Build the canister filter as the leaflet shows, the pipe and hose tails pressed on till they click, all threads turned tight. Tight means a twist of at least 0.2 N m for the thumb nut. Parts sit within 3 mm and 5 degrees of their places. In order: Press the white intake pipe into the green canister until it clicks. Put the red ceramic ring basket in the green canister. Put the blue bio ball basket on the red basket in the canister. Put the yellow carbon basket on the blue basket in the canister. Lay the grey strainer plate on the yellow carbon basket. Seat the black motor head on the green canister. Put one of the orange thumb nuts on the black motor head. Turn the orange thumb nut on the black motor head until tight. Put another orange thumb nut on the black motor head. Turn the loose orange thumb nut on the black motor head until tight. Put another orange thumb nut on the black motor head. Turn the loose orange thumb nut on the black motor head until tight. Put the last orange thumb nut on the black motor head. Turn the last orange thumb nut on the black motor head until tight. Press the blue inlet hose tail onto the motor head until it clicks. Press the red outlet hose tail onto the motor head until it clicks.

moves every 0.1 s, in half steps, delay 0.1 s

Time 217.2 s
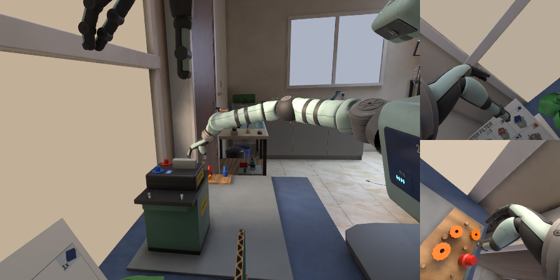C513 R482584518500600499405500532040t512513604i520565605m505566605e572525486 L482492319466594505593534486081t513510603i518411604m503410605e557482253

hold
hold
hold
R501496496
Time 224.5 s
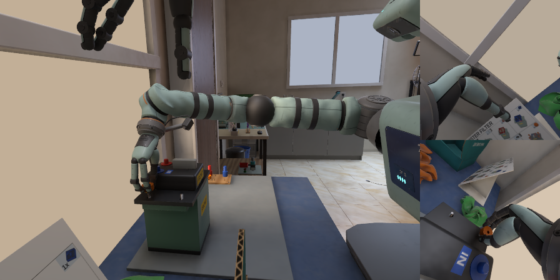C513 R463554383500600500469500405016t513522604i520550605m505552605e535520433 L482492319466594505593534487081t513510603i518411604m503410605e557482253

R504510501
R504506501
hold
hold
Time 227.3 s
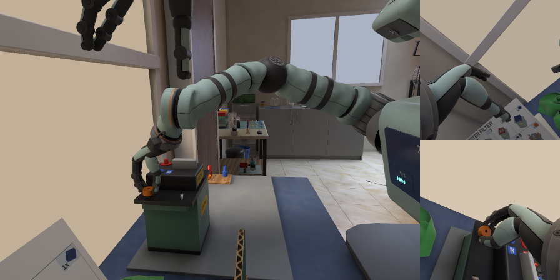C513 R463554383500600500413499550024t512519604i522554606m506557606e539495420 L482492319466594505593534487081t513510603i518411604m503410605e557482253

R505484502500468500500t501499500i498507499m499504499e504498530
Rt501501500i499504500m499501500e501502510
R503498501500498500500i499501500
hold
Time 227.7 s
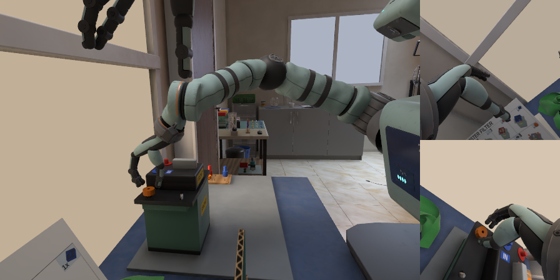C513 R463552383500600501405500532031t512517604i520561605m505561605e540494427 L482492319466594505593534487081t513510603i518411604m503410605e557482253

Rt500501500
R503496503498494501500t500503500i500499500m500498500
R503496503498464501500t500505500i500496500m500495500
R503496501497432499500t500505500
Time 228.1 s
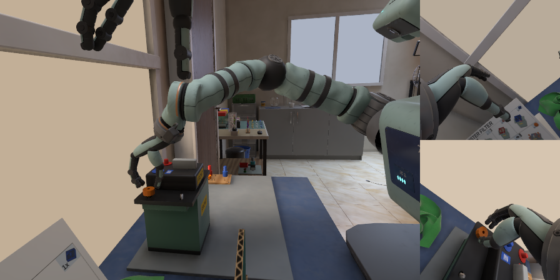C513 R463552383500600500403500526028t513519604i520560605m505560605e540494427 L482492318466594505593534487081t513510603i518411604m503410605e557482253

R501496504497418499500t500505500m500495500
R500496506498414501500t500504500i500497500m500496500
R501496504498414501500i500497500
R501496502498414501500i500497500
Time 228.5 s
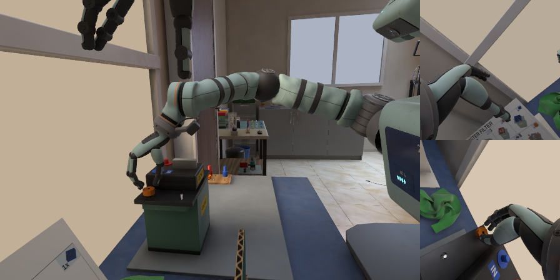C513 R463552384501600500406500465018t513525605i520556605m505554605e540502441 L482492319466594505593534487081t513510603i518411604m503410605e557482253

R503498501498414501500i500501501
R503500501501414502500t501508498i500498500m500496499
R501504504501416502500t500501500i500499500m500499500
R501510502498428501500t500507498i500496499m500497499
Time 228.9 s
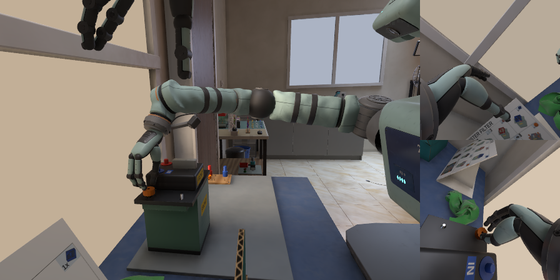C513 R463552384500600500446500416012t513528604i520555605m505551605e537515441 L482492319466594505593534487081t513510603i518411604m503410605e557482253

R504510501500492500500t499497501i500498500m500502501e496506489
R506504500503564501500e516474554
R507504502503600501500t500497501
R507504502500612500500m500503501
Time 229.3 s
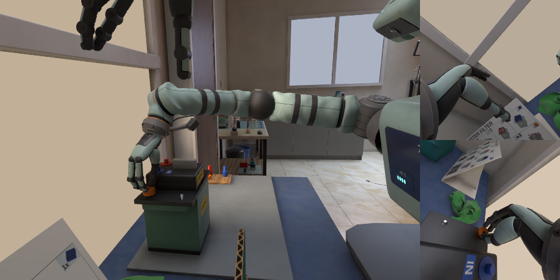C513 R463553383500600501437501422012t512527604i520552605m505551604e537516440 L482492318466594505593534487081t513510603i518411604m503410605e557482253

R504506501500616500500t501498500m500503501
R503508501500618500500t501499500m500502501e506426443
R503506501500618500500t501500500e502438413 Le495500504
R503506503500618500500m500501503
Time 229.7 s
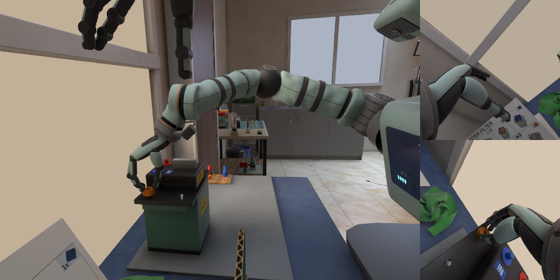C513 R463553383501600500400501498015t513525605i520552605m505553604e540500437 L482492319466594505593534487081t513510603i518411604m503410605e557482253

R503504503501620502500
R503502501503616501500
R503496501503548501500m501502503
R503492501501452502500
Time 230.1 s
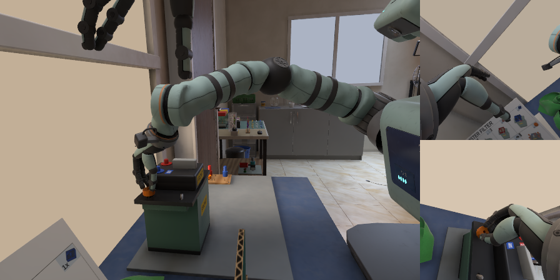C513 R463553383501600500429501571014t513526605i520552605m505553605e539497413 L482492318466594505593534487081t513510603i518411604m503410605e557482253

R504492505498398501500m501502502e507484607
R504492507496384501500e506508616
R504494505497382503500m500501500e502538605 Le498500501
R503494503499382503500m500499499
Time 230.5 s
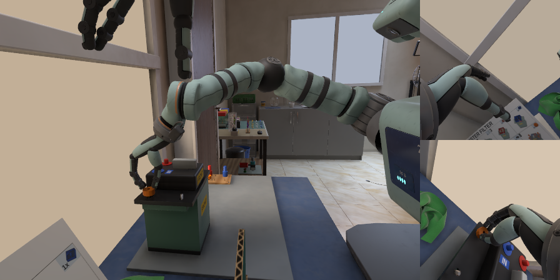C513 R463552383501600500400501506015t513526605i520552605m506554607e540495430 L482492319466594505593534486081t513510603i518411604m503410605e557482253

R501496504499384503500m499499498
R499498504496384501500
R499502504496386501500m500499499
R499508504499390503500
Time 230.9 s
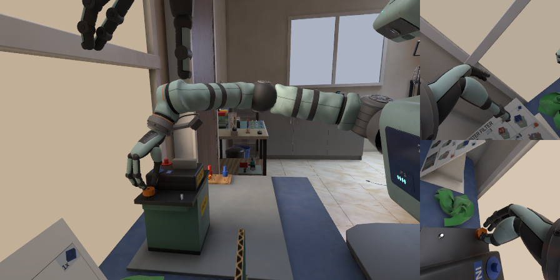C513 R463552383501600501432501427015t513526605i520552605m505553605e538510443 L482492319466594505593534487081t513510603i518411604m503410605e557482253

R503510501
R506508500500524500500
R507502502500584500500i500501500e520462559
R507502502501608502500t501501500
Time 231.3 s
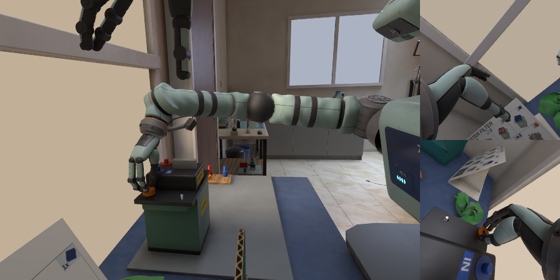C513 R462553383501600500445501416014t511525605i520552605m506553605e536518438 L482492318466594505593534487081t513510603i518411604m503410605e557482253

R507504502500616500500
R504504501500618500500
R504504499500618500500t502500500
R504502499501618502500t503500500m499497499e500450401
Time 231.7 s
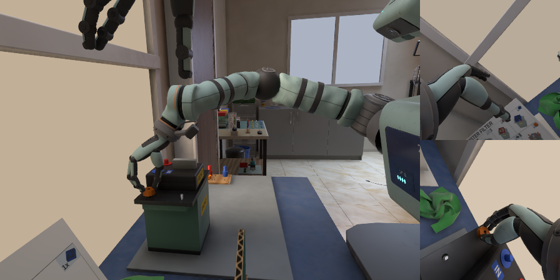C513 R463554383501600500401501487015t511526604i520553605m506555606e540501439 L482492319466594505593534487081t513510603i518411604m503410605e557482253

R503502501503618501500i500500501
R503500501503618501500t504500500m499496499
R502496499503590501500
R503490501501502504500t503499500i500499500m500496499
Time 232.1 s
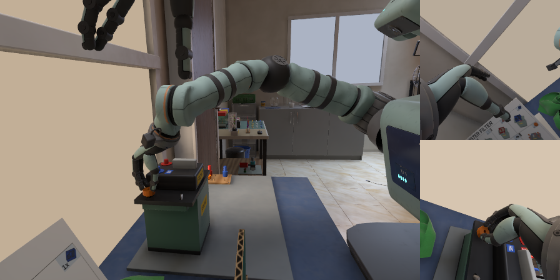C513 R463553383501600499425501566015t513527604i520554606m505555606e539495416 L482492318466594505593534487081t513510603i518411604m503410605e557482253

R504488505501422502500t501499500e509476582
R506488506499388503500t499500500i500499499m500495498
R506492504498382501500t498500500m501495498
R503492501498384501500m500498499
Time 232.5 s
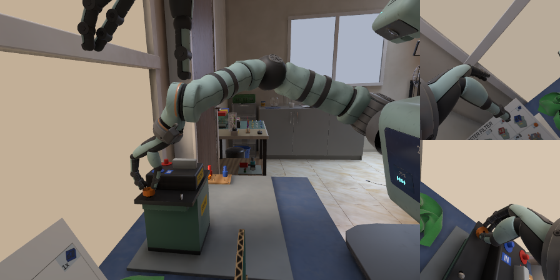C513 R463552383501600500401501516014t514526604i520552605m505551605e540494427 L482492319466594505593534486081t513510603i518411604m503410605e557482253

R501496502498384501500m500501500
R499498504498384501500m500502501
R498500507498384501500
R500506506498388501500
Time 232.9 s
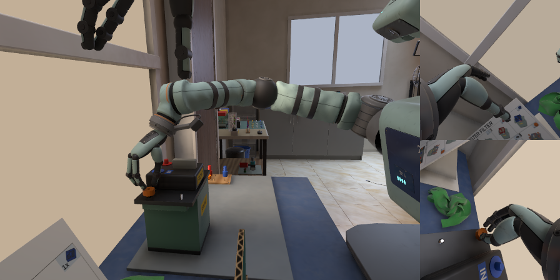C513 R463552383501600501424501435014t513526604i520552605m505552605e539508443 L482492319466594505593534487081t513510603i518411604m503410605e557482253

R501510504498406501500m500501500
R504510501499480503500e495512485
R506506498501560502500e517474549
R507504502502600499500
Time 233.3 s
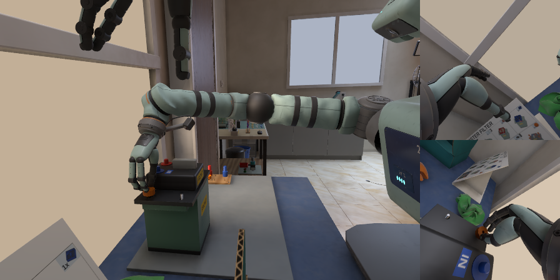C513 R462553383500600500453500412013t512526604i520552605m505551604e535518437 L482492318466594505593534487081t513510603i518411604m503410605e557482253

R508504504500612500500
R505506502500616500500m500502501
R503506501500618500500m500501501
R503506501500618500500m500500502e502438408
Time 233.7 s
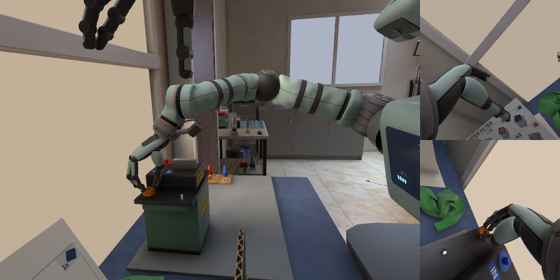C513 R463553383501600500403501476014t512526604i520552605m505553604e540503441 L482492319466594505593534487081t513510603i518411604m503410605e557482253

R503506503500618500500t500502500m500502502
R503504503503620501500t501508498i499497499m500499500
R503504501503616501500t500499500i500501500m500500501
R503496501503548501500t500498500i500501500
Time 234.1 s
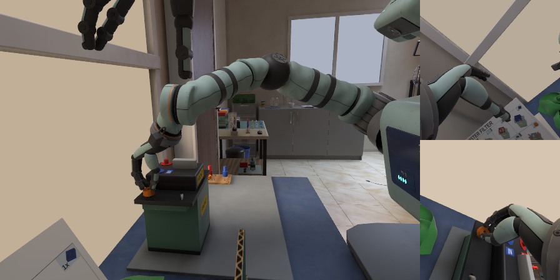C513 R463553383501600499420501560010t513529604i520552605m505553604e540494419 L482492319466594505593534487081t513510603i518411604m503410605e557482253

R503490503501452502500m500500502
R503490508499400503500
R504490507499386503500e506508616
R506494504498382501500e502532603
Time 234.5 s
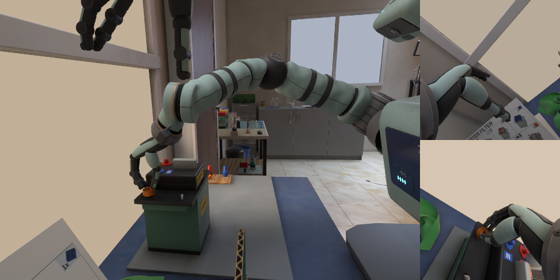C513 R463552383501600500404501528014t513526604i520553605m505553606e540493424 L482492319466594505593534486081t513510603i518411604m503410605e557482253

R503496503498382501500
R499496504499382503500
R499496504499384503500
R499502504496386501500
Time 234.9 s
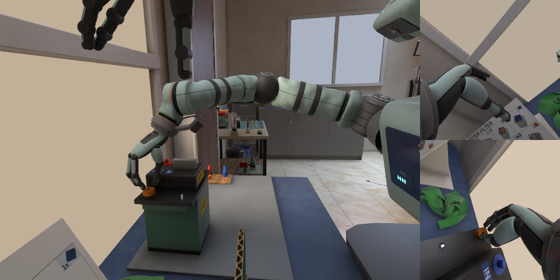C513 R463552383501600501418501443015t513526604i520553605m505553606e540504442 L482492318466594505593534487081t513510603i518411604m503410605e557482253

R499508504498390501500
R503510501498416501500
R506506500498460501500
hold
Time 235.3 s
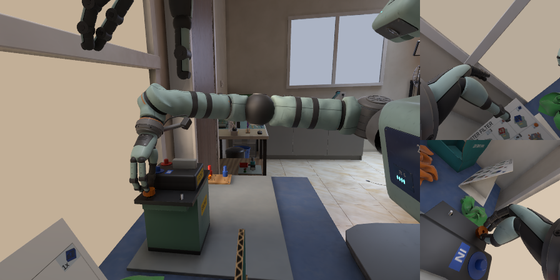C513 R462554383501600499473500404015t513526604i520553605m505553606e534519432 L482492319466594505593534487081t513510603i518411604m503410605e557482253

R505498502
Rm500500499
R503498503503524501500
R505502502502564499500t501500501e518480570
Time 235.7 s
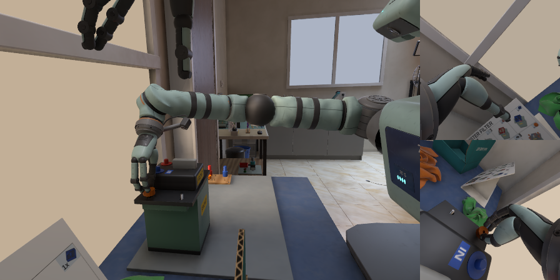C513 R462553383500600500472500404015t512526604i520553605m505553605e534519431 L482492319466594505593534487081t513510603i518411604m503410605e557482253

R507504502500594500500
R509502501500608500500
R508504499498614501500i500499501
R506504498498616501500
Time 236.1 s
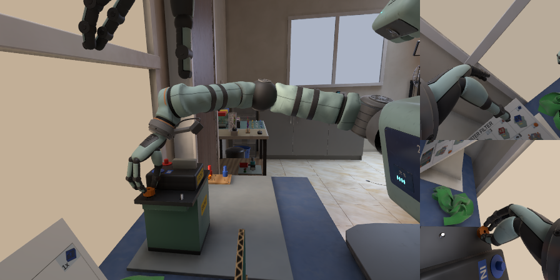C513 R463554384501600501416501446015t511527604i520554605m505554605e539509443 L482492319466594505593534486081t513510603i518411604m503410605e557482253

R503504497500616500500t504499500i500498500m500498500e505430416
R502504499502618499500i500497499m501497500
R502504499502618499500m501496500
R500500500503618501500t504499501
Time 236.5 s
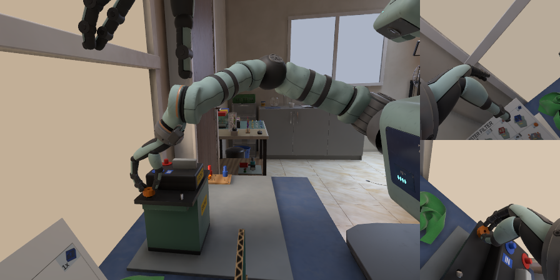C513 R463554384501600499405501531015t512526604i520554606m506554606e541494429 L482492319466594505593534487081t513510603i518411604m503410605e557482253

R502496499503588501500i499497500
R503490497503500501500
R504488499500420500500t504501500m499497499
R507490502498388501500e506490610
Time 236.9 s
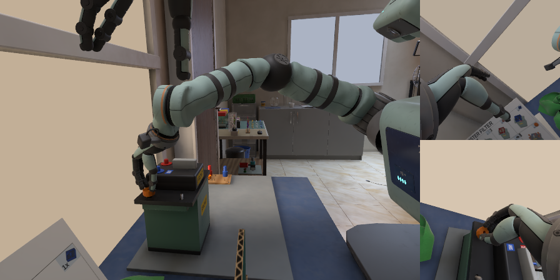C513 R463553383501600500418501557016t514525605i520552606m506554607e540494414 L482492318467594505593534487081t513510603i518411604m503410605e557482253

R507492502499384503500t499501499i500501500m499495498
R506492500498382501500
R503496503498382501500t497500500m500500499
R498496507498384501500t498500500m500502500
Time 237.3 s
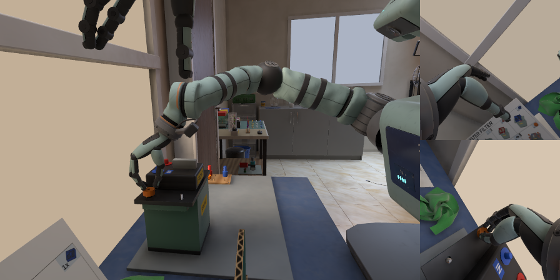C513 R464552383501600500404501472012t514526604i520552606m505550605e541497437 L483491319466594505593534487081t513510603i518411604m503410605e557482253

R498498507498386501500
R499506504498386501500m500502501
R501510502498408501500
R504510499498488501500
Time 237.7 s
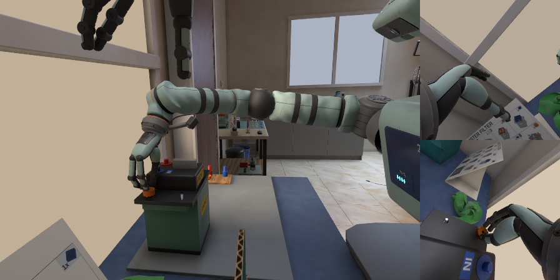C513 R463553384500600500463500407013t513526605i520552606m505552605e535518436 L482492319466594505593534487081t513510603i518411604m503410605e557482253

R506506500500568500500e518470551
R508506504502606499500
R507506502500616500500
R504508501500616500500m501501501
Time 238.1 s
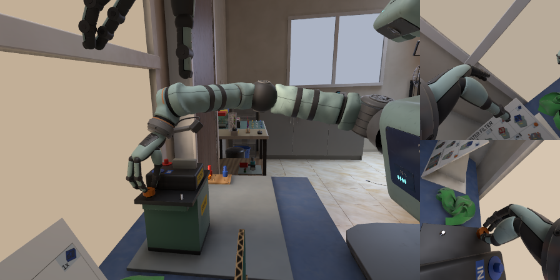C513 R463553383501600500420501441014t512526604i520552606m505553604e538510443 L483491319466594505593534487081t513510603i518411604m503410605e557482253

R503508501500616500500
R503508501502618499500m501500502e501444398
R503508503502620499500m500500502
R503506503500620500500
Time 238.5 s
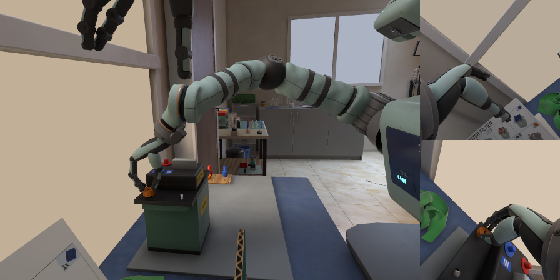C513 R463553383501600500403501524014t512526605i520552606m506553604e541494430 L482492319466594505593534487081t513510603i518411604m503410605e557482253

R503504501501608502500m500501503
R503498501503528501500
R503492503501438502500
R504492505498394501500m500502502e508482609
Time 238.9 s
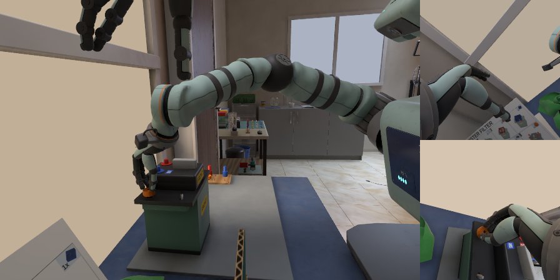C513 R463553383501600500421501562013t512526605i520552606m505551606e540495412 L482492318467594505593534487081t513510603i518411604m503410605e557482253

R504494507498384501500e504512615
R504494505496382501500e498540606
R503496503496382501500m500500499
R501496502499382503500m500499498
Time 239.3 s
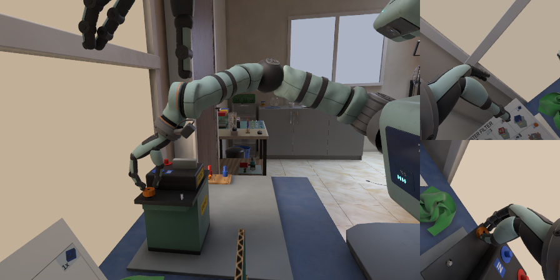C513 R464552383502600500402502479014t512526605i520552606m505554607e541496435 L482492319466594505593534487081t513510603i518411604m503410605e557482253

R499496504499384503500
R502504506496386501500
R502510506496394501500
R503510501499462503500
